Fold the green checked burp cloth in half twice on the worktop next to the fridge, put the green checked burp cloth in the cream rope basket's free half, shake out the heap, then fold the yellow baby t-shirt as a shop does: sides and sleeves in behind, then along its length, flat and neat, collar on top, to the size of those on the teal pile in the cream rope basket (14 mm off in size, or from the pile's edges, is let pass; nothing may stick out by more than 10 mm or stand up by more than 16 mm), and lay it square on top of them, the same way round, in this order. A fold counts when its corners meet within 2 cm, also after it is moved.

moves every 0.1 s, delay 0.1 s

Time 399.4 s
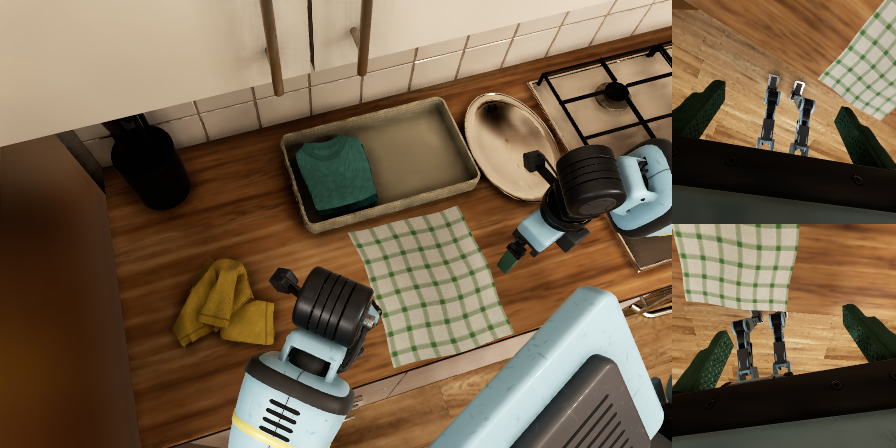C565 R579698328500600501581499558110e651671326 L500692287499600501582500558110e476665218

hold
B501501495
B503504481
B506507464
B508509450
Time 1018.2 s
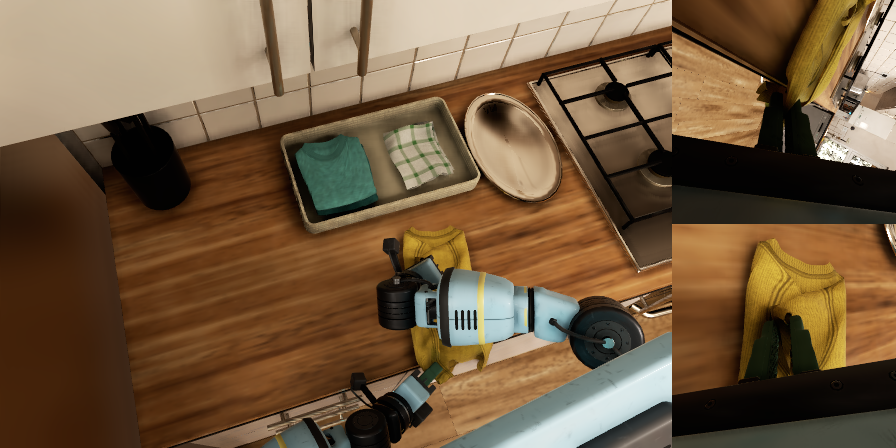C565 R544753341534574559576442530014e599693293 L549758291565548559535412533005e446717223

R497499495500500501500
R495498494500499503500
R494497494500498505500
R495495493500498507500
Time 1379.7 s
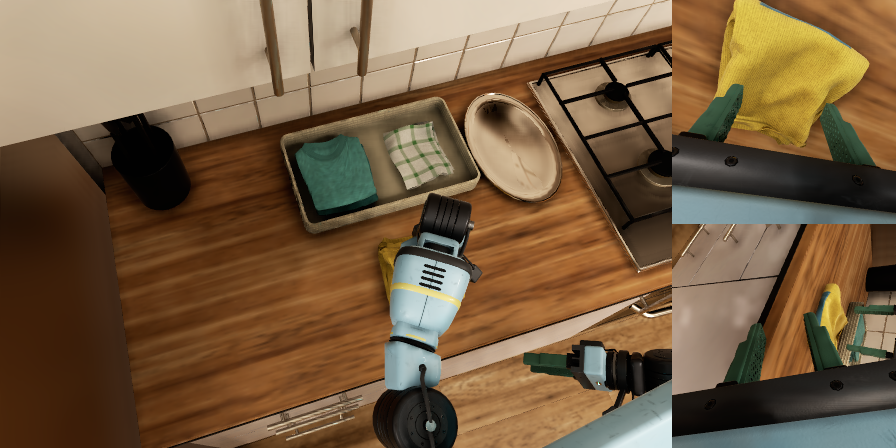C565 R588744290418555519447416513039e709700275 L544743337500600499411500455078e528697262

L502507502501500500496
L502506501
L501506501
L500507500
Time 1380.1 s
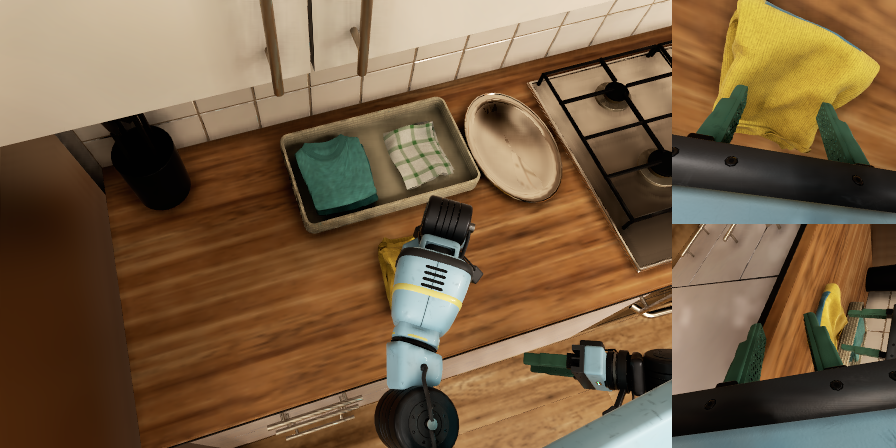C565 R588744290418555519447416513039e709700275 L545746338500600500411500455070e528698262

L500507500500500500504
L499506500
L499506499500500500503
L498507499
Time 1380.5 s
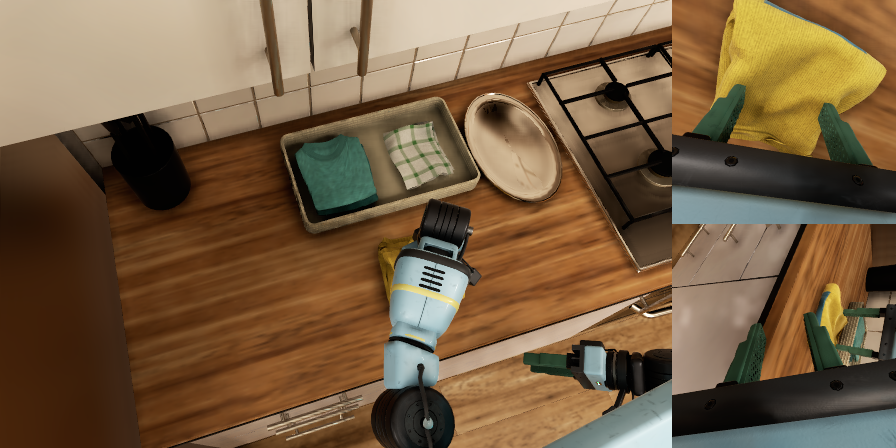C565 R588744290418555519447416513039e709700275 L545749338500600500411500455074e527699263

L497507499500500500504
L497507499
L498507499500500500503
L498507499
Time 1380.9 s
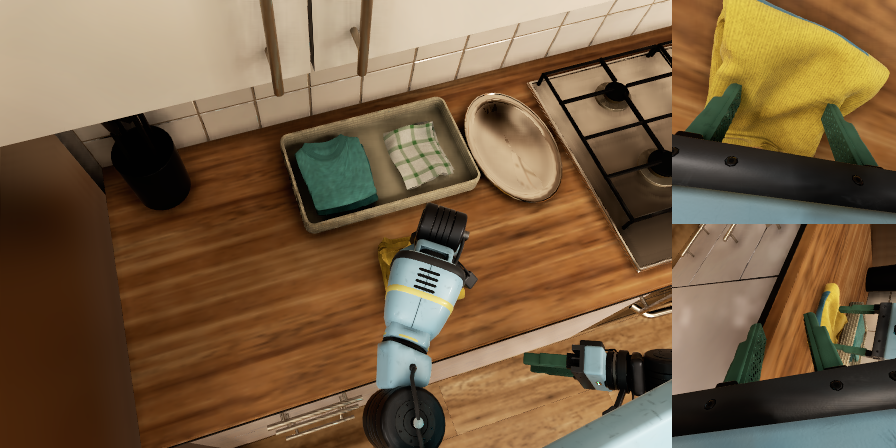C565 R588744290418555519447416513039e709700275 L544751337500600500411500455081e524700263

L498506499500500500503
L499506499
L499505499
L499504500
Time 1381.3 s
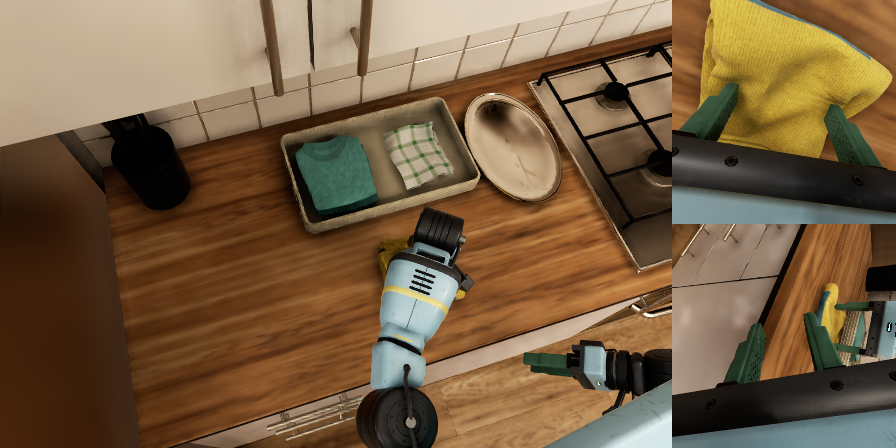C565 R588744290418555519447416513039e709700275 L544754337500600500411500455087e521701262

L499503500
hold
hold
hold
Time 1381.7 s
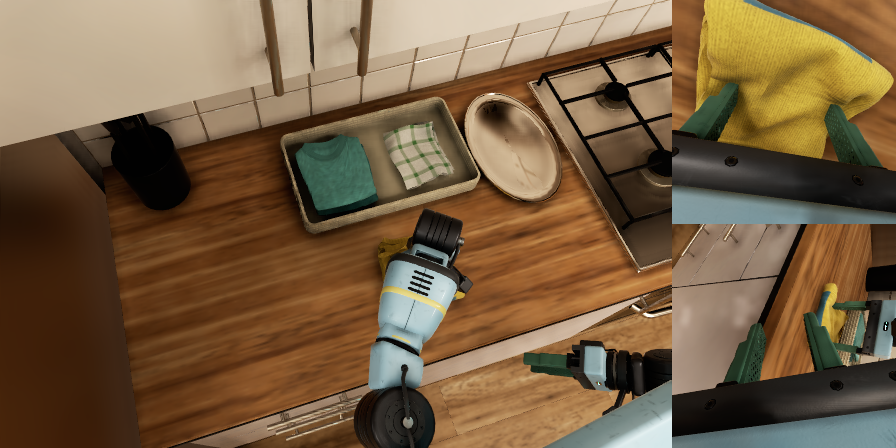C565 R588744290418555519447416513039e709700275 L543755337500600500411500455087e521702262

hold
hold
L500501500
hold
L500502500
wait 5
L500502500
hold
hold
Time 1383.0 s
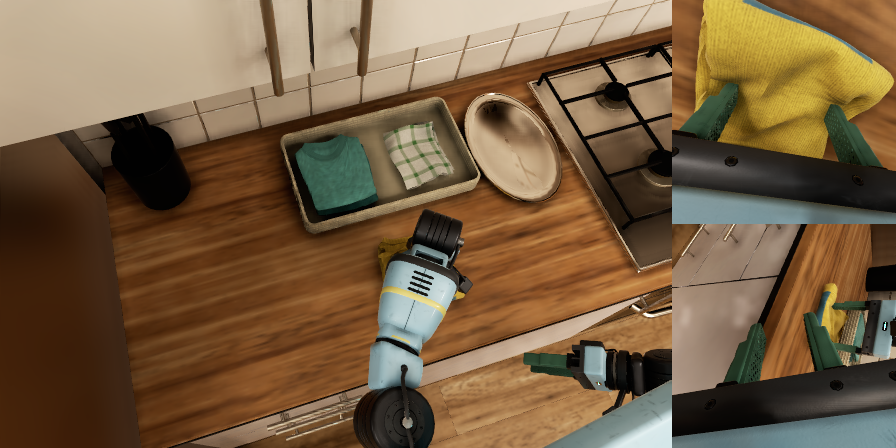C565 R588744290418555519447416513039e709700275 L543756336500600500411500455087e521702262

hold
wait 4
L500501500500502500500
L500501500500505500500
L500501499500508500500
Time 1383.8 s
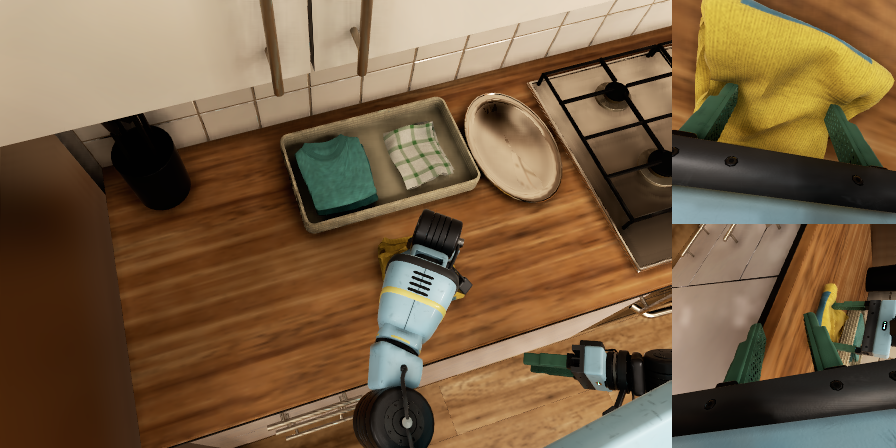C565 R588744290418555519447416513039e709700275 L543756336500600500410500457087e520702262

L500502499500511500500
L500501499500513500500
L501501499500513500500
L501502499500513500500
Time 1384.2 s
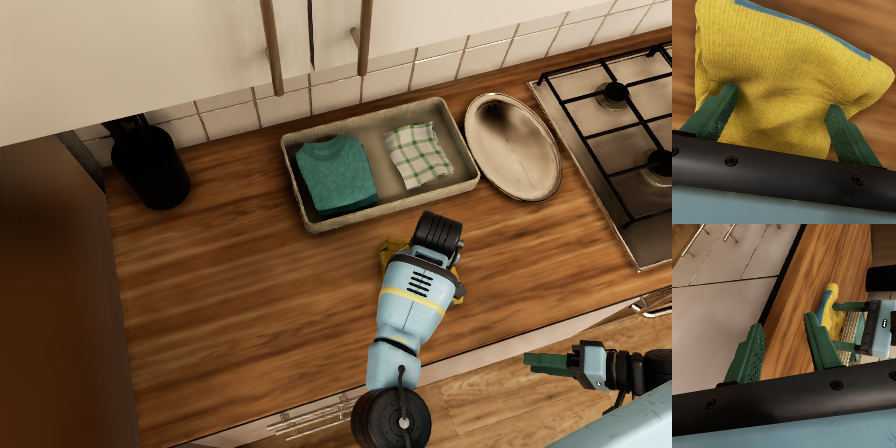C565 R588744290418555519447416513039e709700275 L543756336500600500405500470087e520702262

L501502499500513500500
L501501498499513500500
L500501498499514499500
L501502499500514499500
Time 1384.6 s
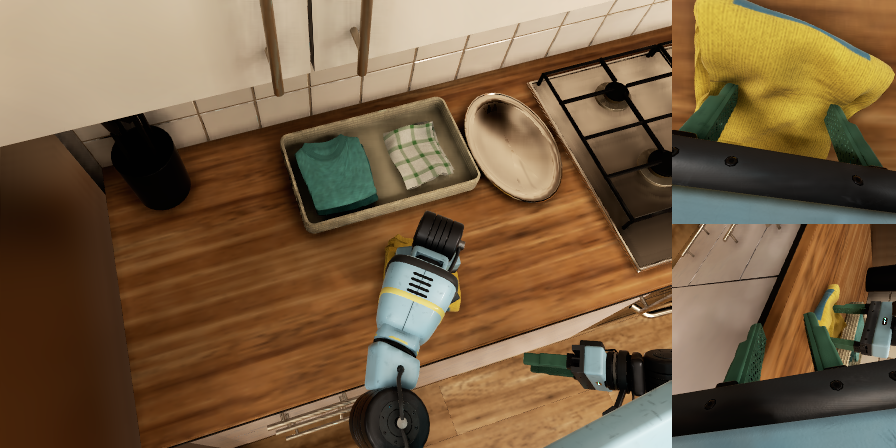C565 R588744290418555519447416513039e709700275 L544756335500600500400500491087e519702262

L501502499500513500500
L501502498500513500500
L501501498500513500500
L500501499500513500500
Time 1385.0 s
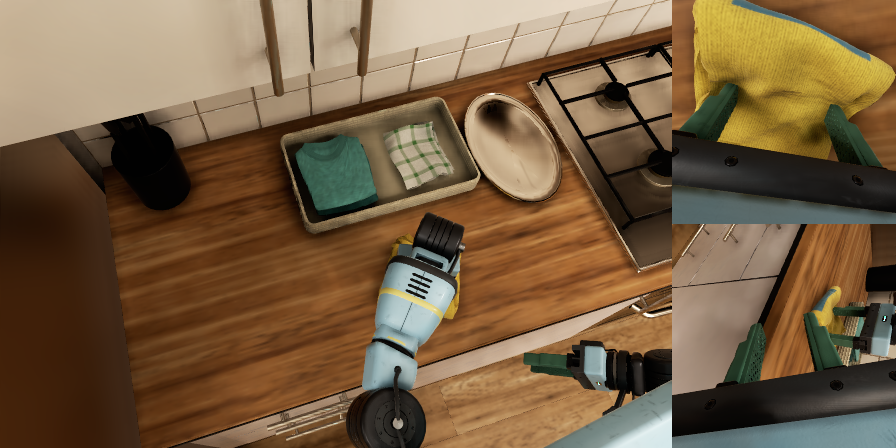C565 R588744290418555519447416513039e709700275 L544756335500600500401500511087e518702262

L500502499500514500500
L501502499500514499500
L501502499500513499500
L501502498500513500500
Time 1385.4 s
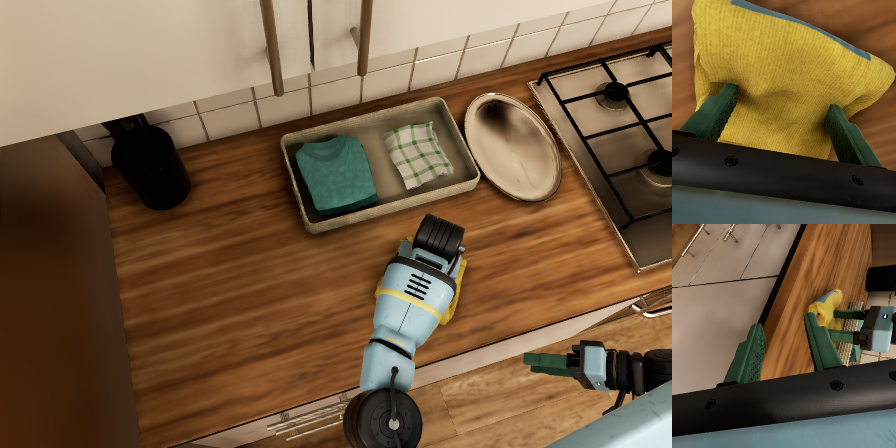C565 R588744290418555519447416513039e709700275 L544756334500600500404500528087e516702262

L501501498500513500500
L500501499500513500500
L500502499500512500500
L501502499500509500500
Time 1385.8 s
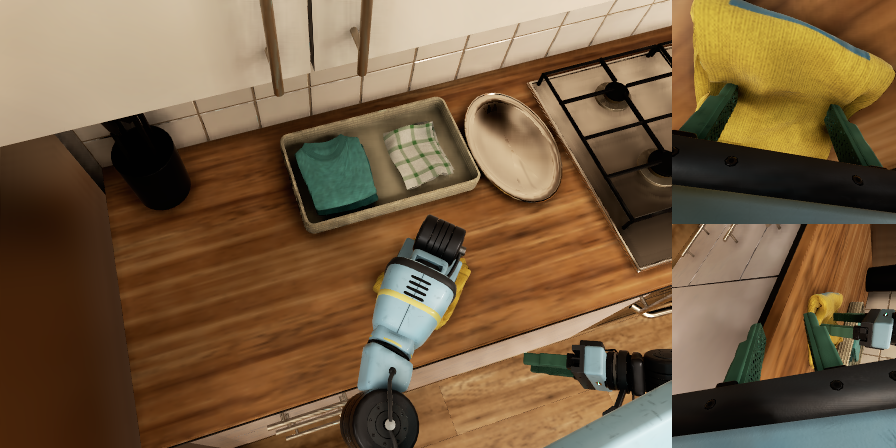C565 R588744290418555519447416513039e709700275 L544756333500600500412500548087e515702262

L501502499499506500500
L501502500499504499500
L501502500500502499500
hold
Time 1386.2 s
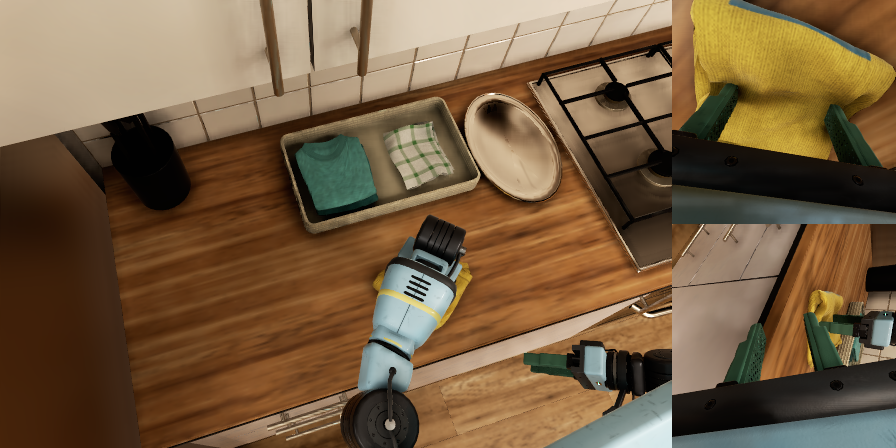C565 R588744290418555519447416513039e709700275 L544756333500600500416500555087e515702262

hold
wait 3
L500502500500502500500
L501501499500505500500
L501501498500509500500
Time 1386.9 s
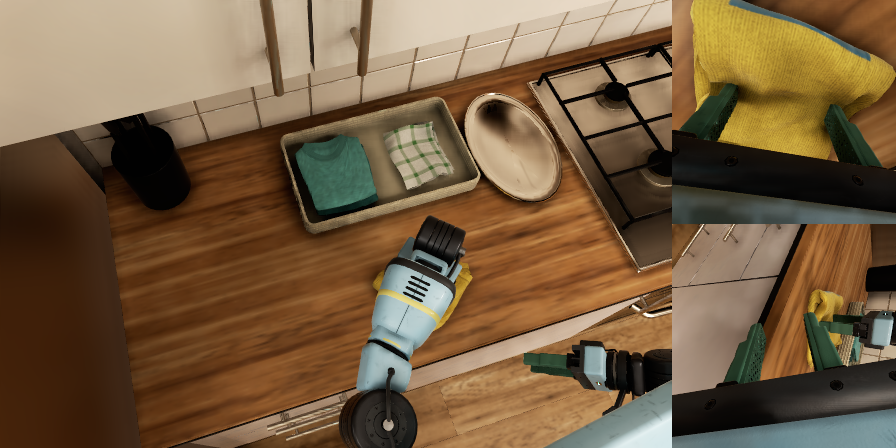C565 R588744290418555519447416513039e709700275 L544756333500600500417500556087e515702262

L501501498500513500500
L501501498500515500500
L501501498499515499500
L501501498499515499500
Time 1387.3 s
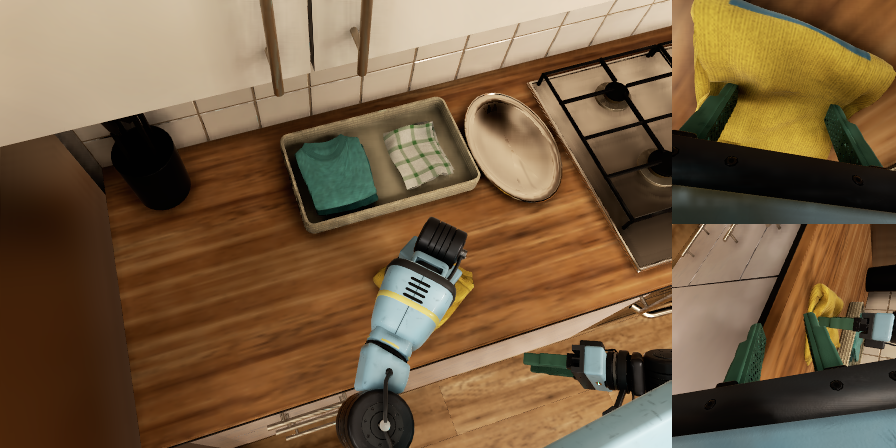C565 R588744290418555519447416513039e709700275 L544756332500600500428500569087e514701261

L502502498500515500500
L501502498500515500500
L501501498500515500500
L501501498500515500500
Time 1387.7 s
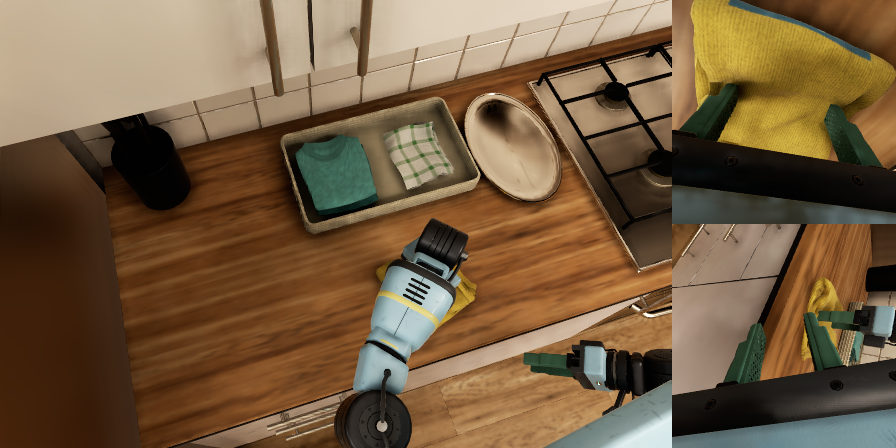C565 R588744290418555519447416513039e709700275 L545756332500600500445500583087e513702261

L501501498500515499500
L501501498500515499500
L501501498500515500500
L501501498500515500500
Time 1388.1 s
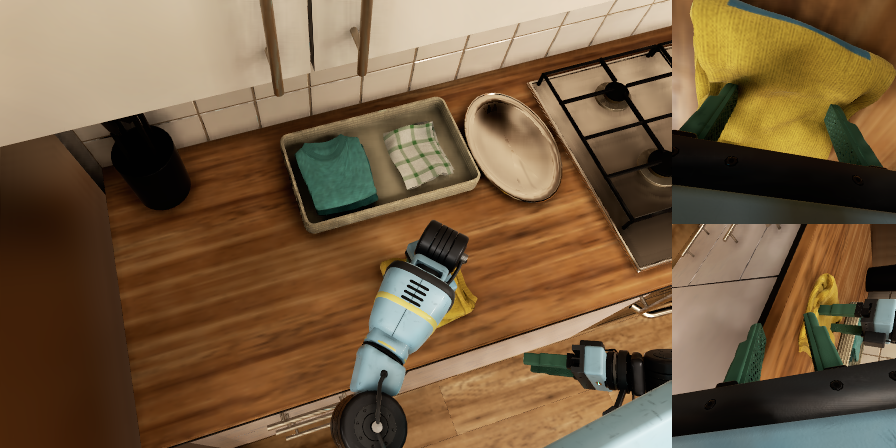C565 R588744290418555519447416513039e709700275 L545756331500600500464500593087e511702261

R500500500 L501501498499515500500
L501501498499514500500
L501501498500514500500
L500501497500515499500
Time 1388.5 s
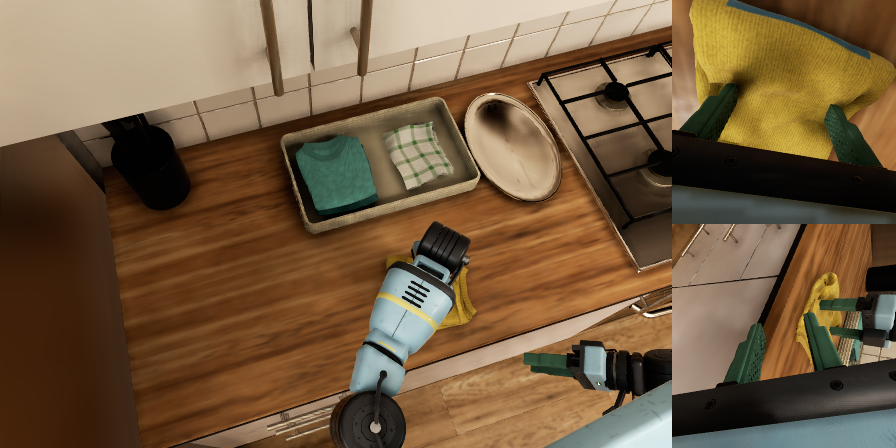C565 R588744290418555519447416513039e709700275 L545756330500600500485500599087e511702261

L500501497500515499500
L501502498500515500500
L501501498500515500500
L501501498500514500500
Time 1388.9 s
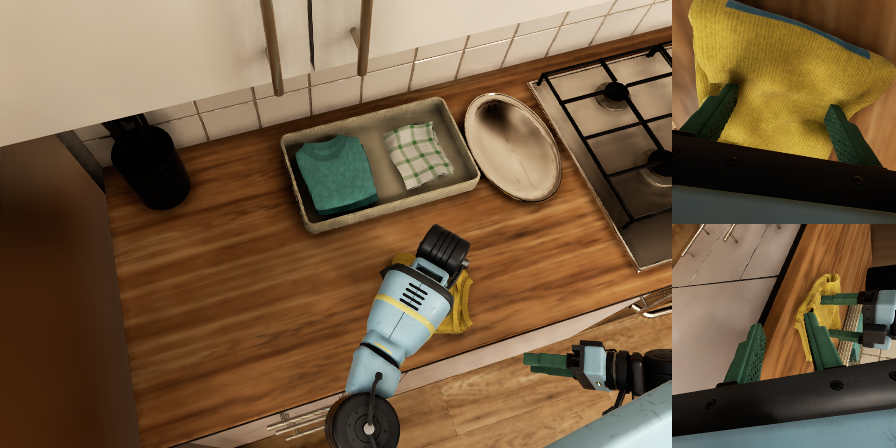C565 R588744290418555519447416513039e709700275 L545756329500600500508500600087e509702260

L501501498500514500500
L501501498499515500500
L501501498499515500500
L501501498500514499500
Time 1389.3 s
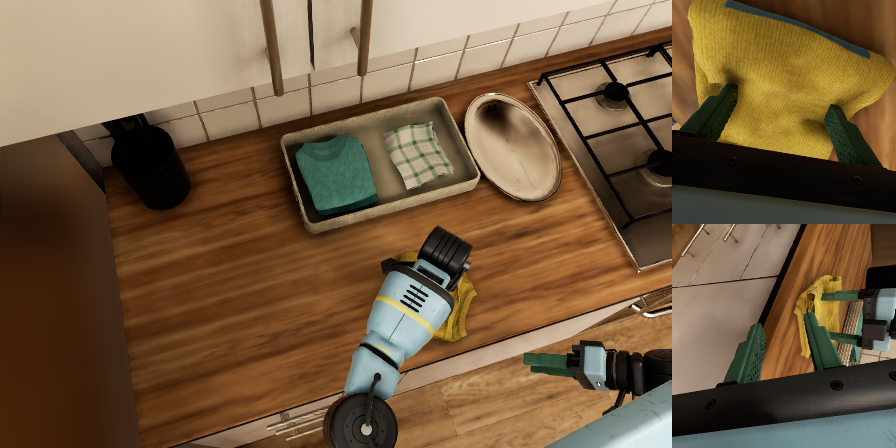C565 R588744290418555519447416513039e709700275 L546756328500600500530500596087e508702260

L501501498500514499500
L500501498500514500500
L500501498500515500500
L500501498500515500500
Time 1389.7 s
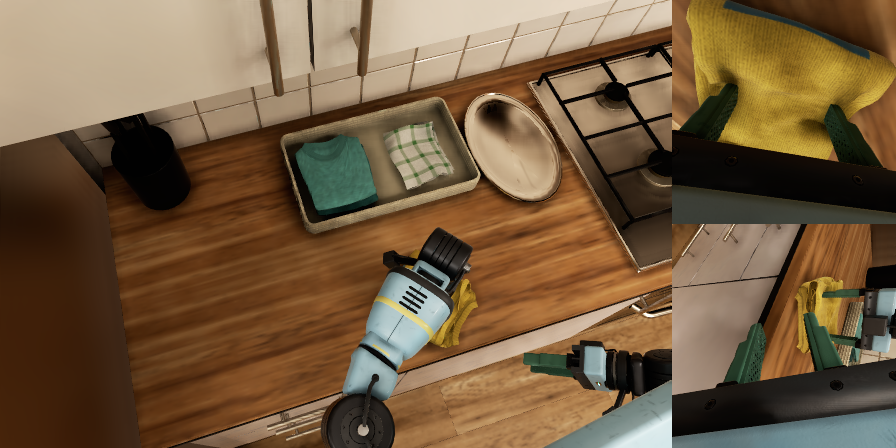C565 R588744290418555519447416513039e709700275 L546756327500600500549500587087e507702260

L501501498500514500500
L501500498499514500500
L501501498499515500500
L501501498500515500500
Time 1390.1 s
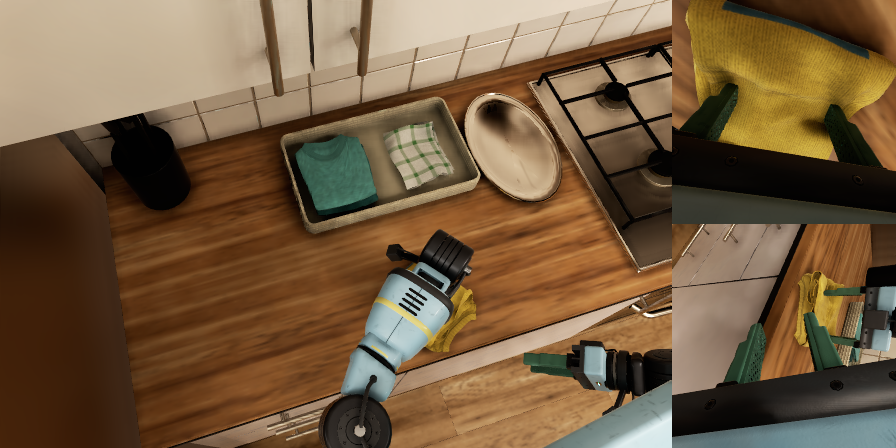C565 R588744290418555519447416513039e709700275 L546756326500600500567500574087e507702260

L500501498500515500500
L500500498500513500500
L501501498500512500500
L500501499500510500500
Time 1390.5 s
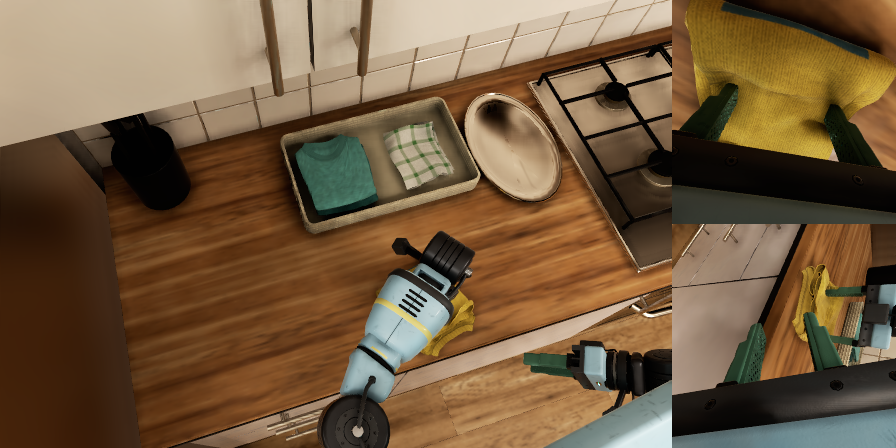C565 R588744290418555519447416513039e709700275 L547756325500600500580500559087e506703260

L500501500500507500500
L500501500500504500500
hold
hold
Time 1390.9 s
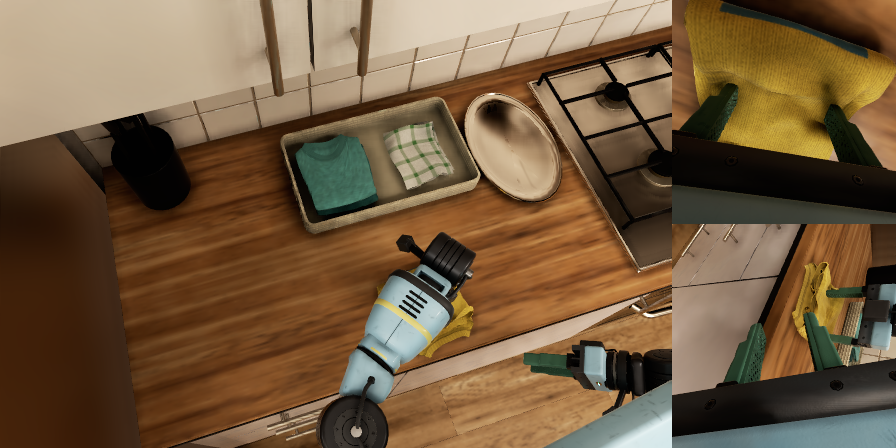C565 R588744290418555519447416513039e709700275 L547756325500600500588500548087e505703260

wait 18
L500500499500501500500
L501501498500502500500
L502501497500504500500
L503501496499505500500
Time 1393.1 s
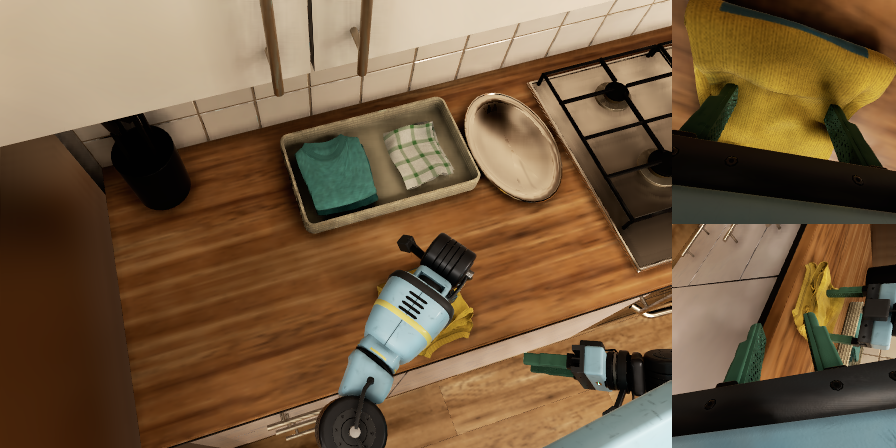C565 R588744290418555519447416513039e709700275 L547756325500600500589500546087e505703259

L503500496499506500500
L503501496500506499500
L503501496500505499500
L503501496500505500500
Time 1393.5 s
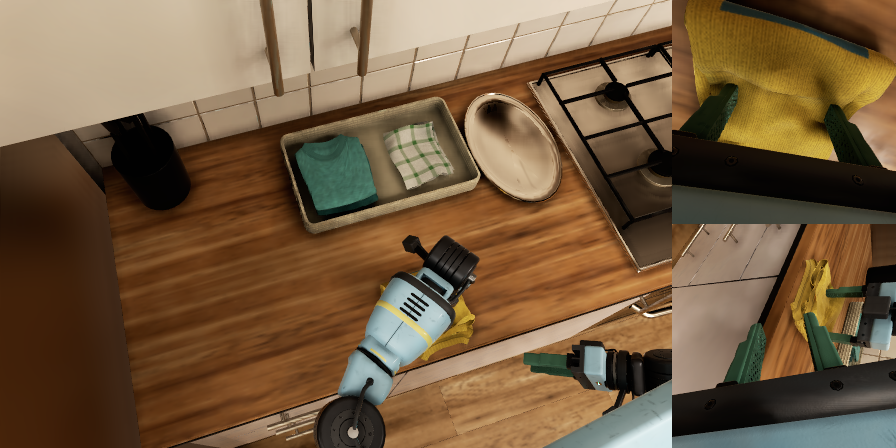C565 R588744290418555519447416513039e709700275 L548756323500600500592500538087e504703259

L502500497500504500500
L501500498499502500500
L501501499499501500500
hold
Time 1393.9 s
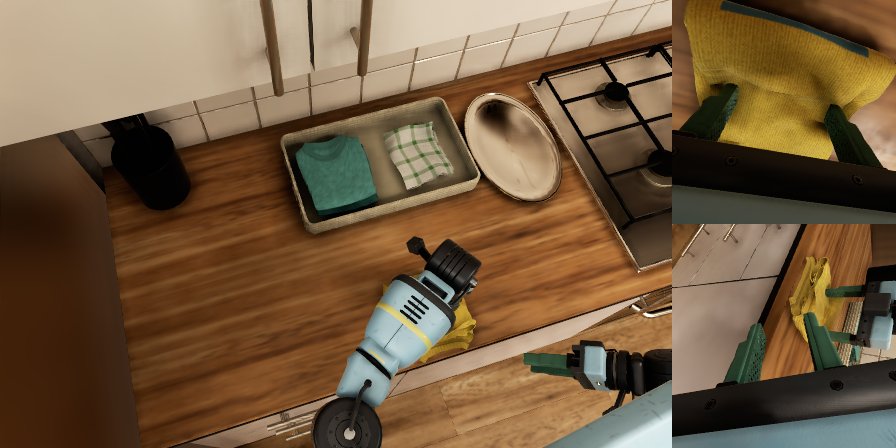C565 R588744290418555519447416513039e709700275 L549756322500600500594500533087e504703259

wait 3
L500499499
L500497499
L500494499501501500500
L500493499
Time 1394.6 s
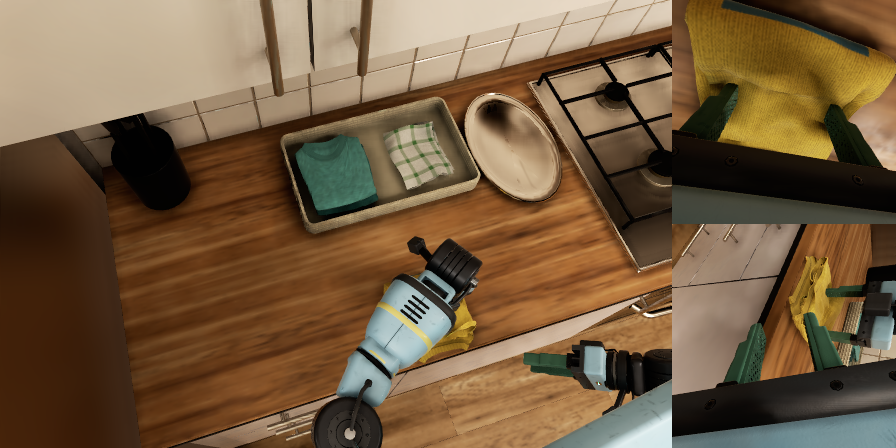C565 R588744290418555519447416513039e709700275 L549756321500600499595500533087e504702259

L500493498
L500494497
L500494496
L501494495
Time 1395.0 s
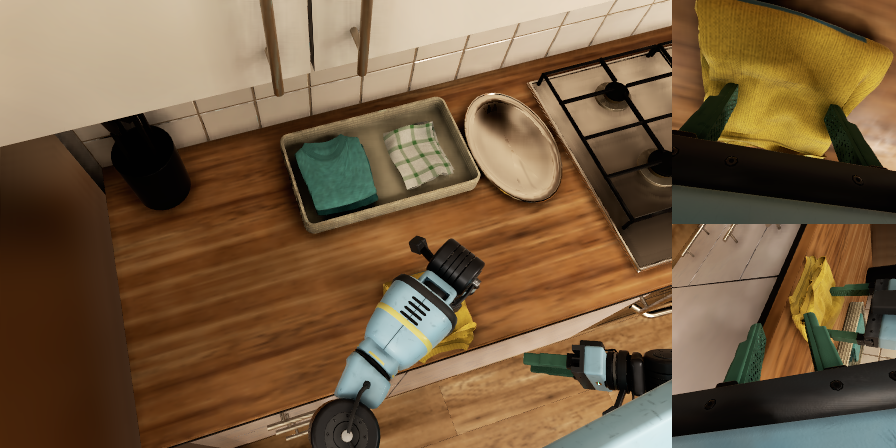C565 R588744290418555519447416513039e709700275 L549753321500600500595500532087e502701258

L501494494
L501494494500500500497
L500494495
L500494495500500500496
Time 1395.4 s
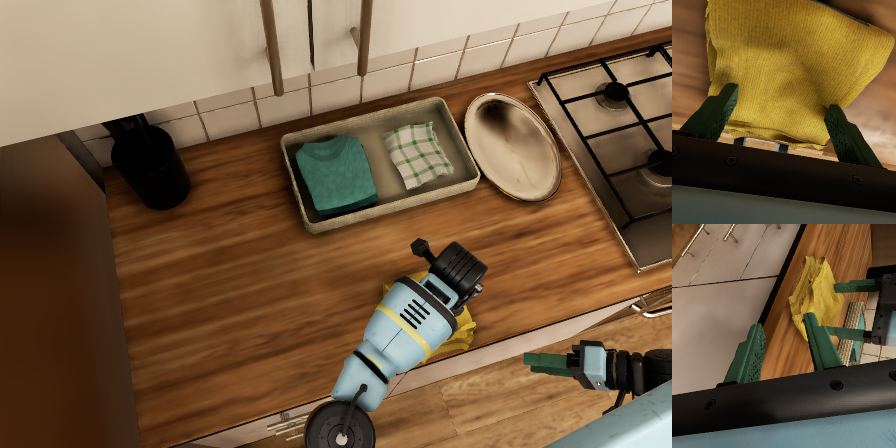C565 R588744290418555519447416513039e709700275 L549750318500600500595500532086e501699257

L500495495500501500500
L500495495
L500495495
L500496496
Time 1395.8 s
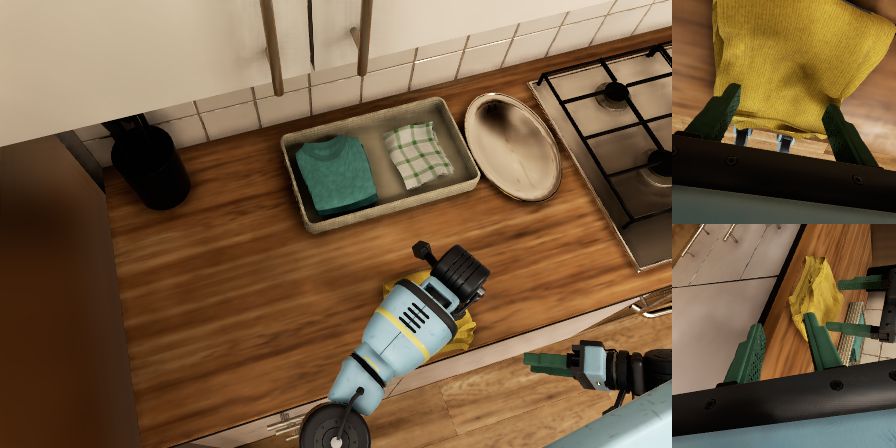C565 R588744290418555519447416513039e709700275 L549748316500600501595500531082e499698257

L500497497
L499498498500501500497
hold
L500500499
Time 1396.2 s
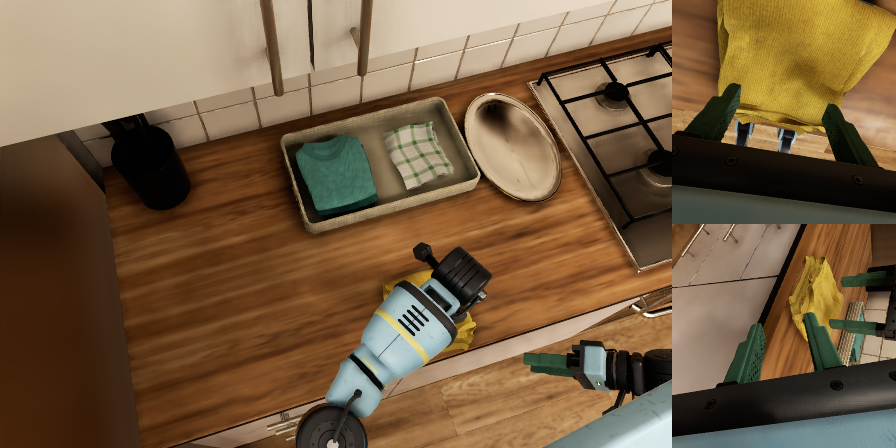C565 R588744290418555519447416513039e709700275 L549746314500600501595500530080e498697256

hold
hold
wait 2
L500502500
L499504500
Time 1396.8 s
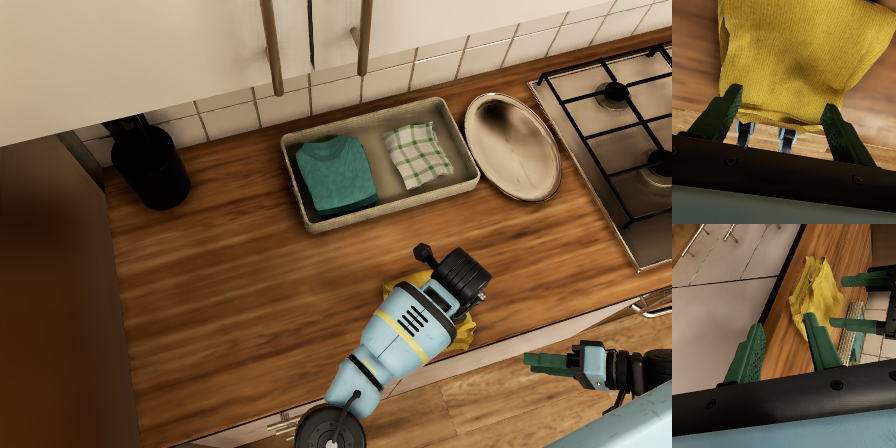C565 R588744290418555519447416513039e709700275 L549746314500600501595500530079e498697256

L499507500499500500500
L499508500
L500509500
L500509500
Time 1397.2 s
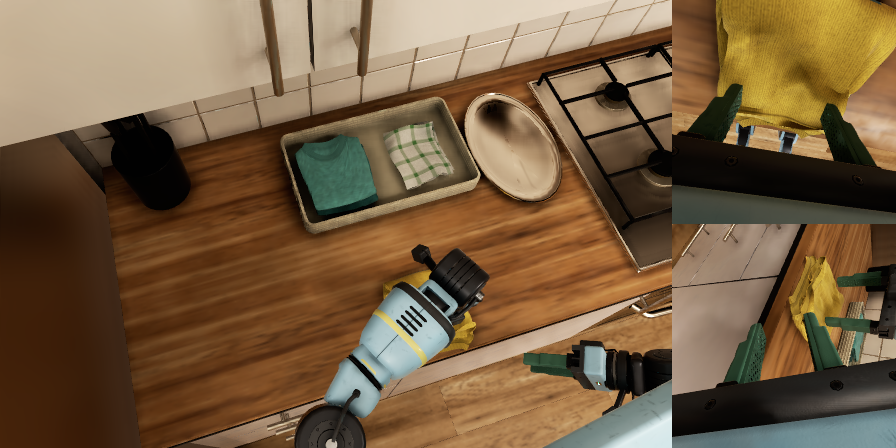C565 R588744290418555519447416513039e709700275 L549749314500600500595500530079e498699256

L500509499
L499509499
L500508500
L500507500
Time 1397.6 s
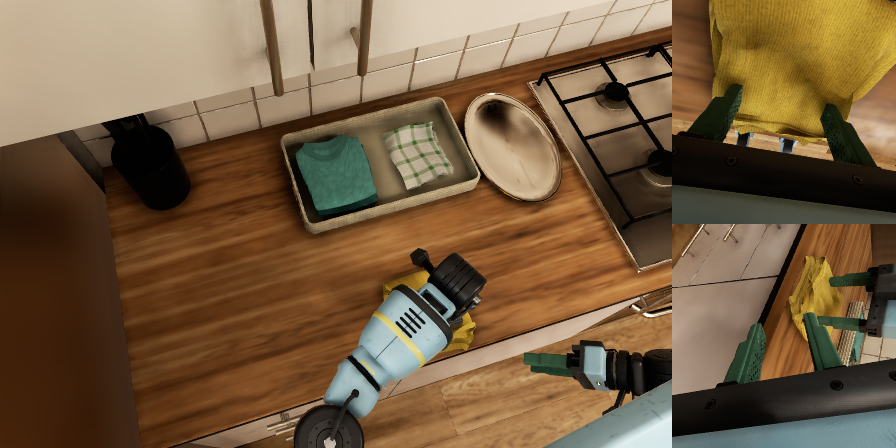C565 R588744290418555519447416513039e709700275 L549753314500600500595500530079e497701256

L500505500
L500503500
L500502500
hold
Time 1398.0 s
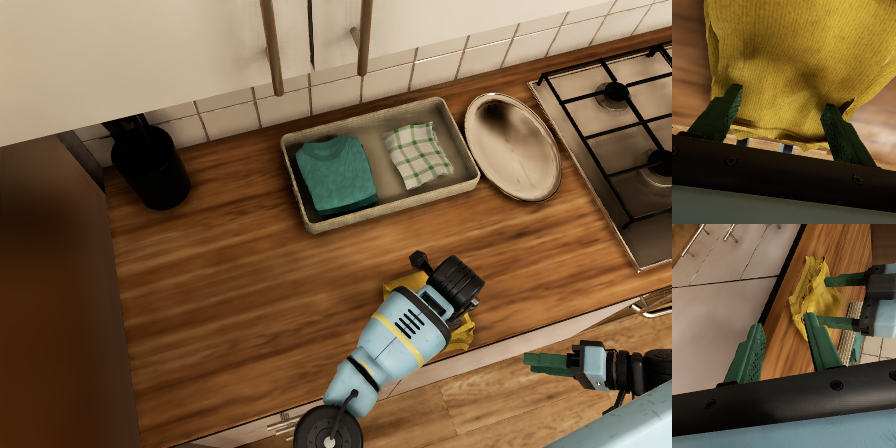C565 R588744290418555519447416513039e709700275 L549755314500600500595500530079e497702256

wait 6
L500501500
hold
hold
hold
L500501500
L500501499
L501501498
L501501497
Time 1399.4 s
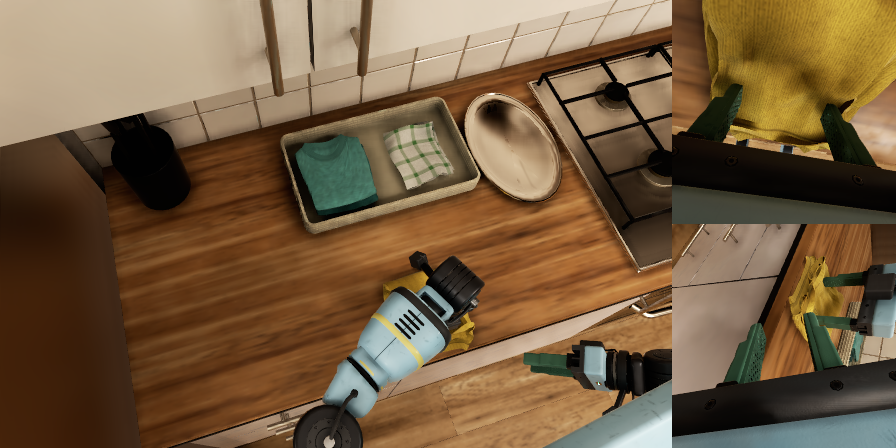C565 R588744290418555519447416513039e709700275 L549756314500600500595500530079e497702256

L502501495
L503501493
L502500493
L502500493
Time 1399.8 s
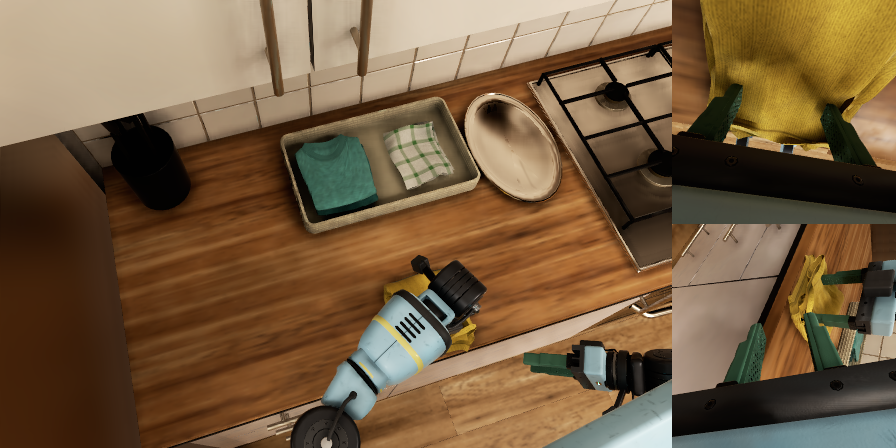C565 R588744290418555519447416513039e709700275 L550756312500600500595500530079e496702256

L502501493
L503501492
L503501493
L503501493
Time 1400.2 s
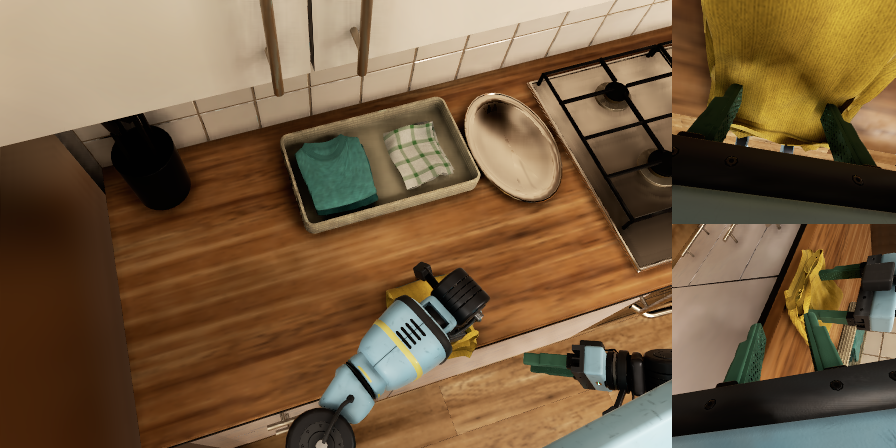C565 R588744290418555519447416513039e709700275 L551756308500600500595500530079e494702255

L502501493
L502501493
L502501493
L503501493
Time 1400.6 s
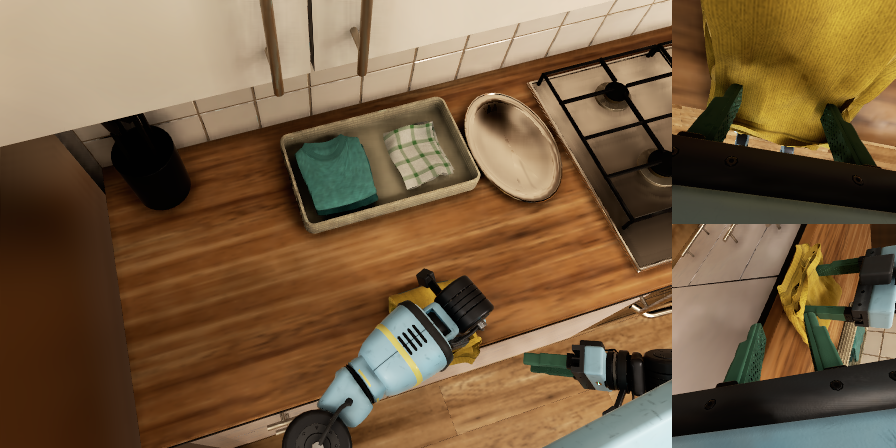C565 R588744290418555519447416513039e709700275 L552756305500600500595500530079e493702255

L503500493
L503501493
L502501493
L502501494
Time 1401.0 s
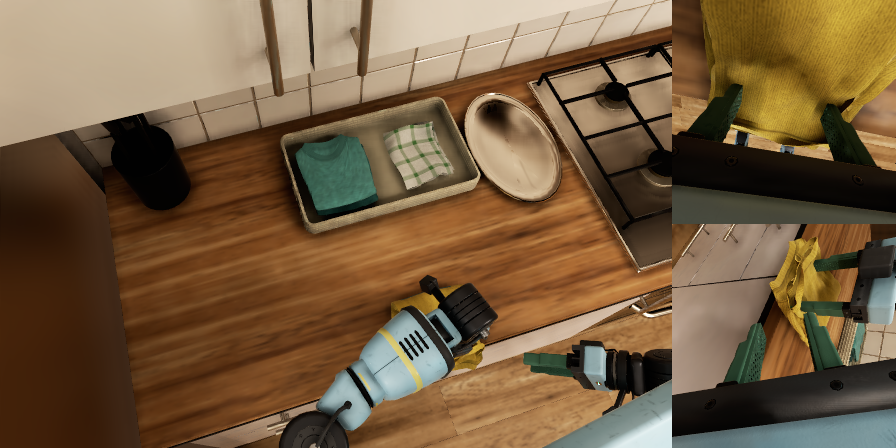C565 R588744290418555519447416513039e709700275 L553756303500600500595500530079e492702254

L501501496
L501501498
L500501499
hold
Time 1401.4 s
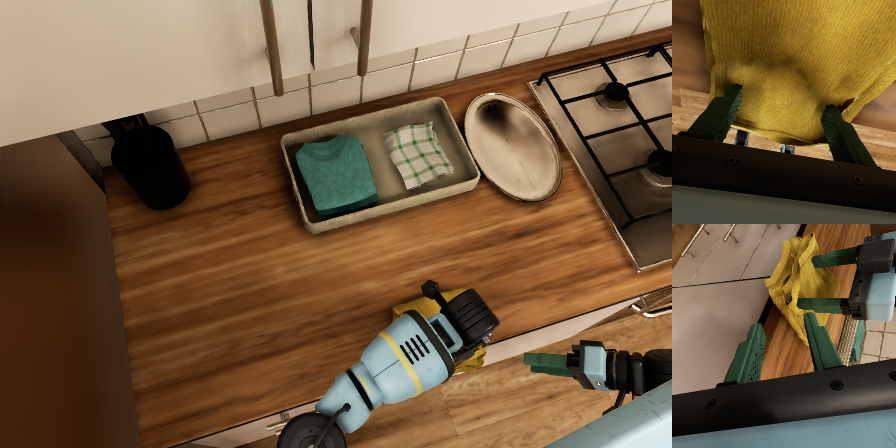C565 R588744290418555519447416513039e709700275 L553757301500600500595500530079e491702254

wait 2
L500501499
L501501498
L501501498
L501501497
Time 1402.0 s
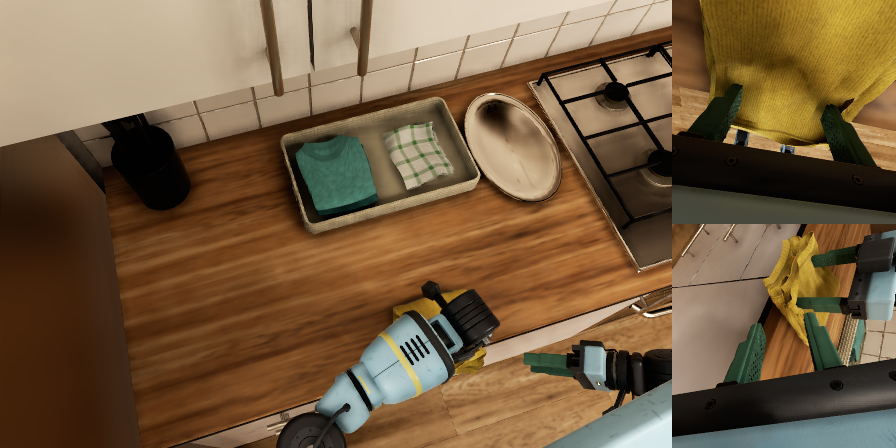C565 R588744290418555519447416513039e709700275 L553757300500600500595500530079e491702254

L501500497
L500500497
L500501498
hold
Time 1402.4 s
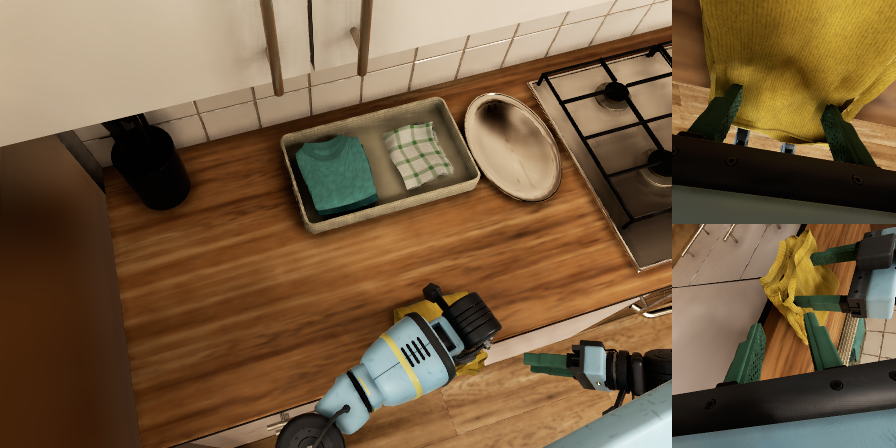C565 R588744290418555519447416513039e709700275 L554757299500600500595500530079e491702253

L501501499
hold
hold
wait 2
R500500500500500500503
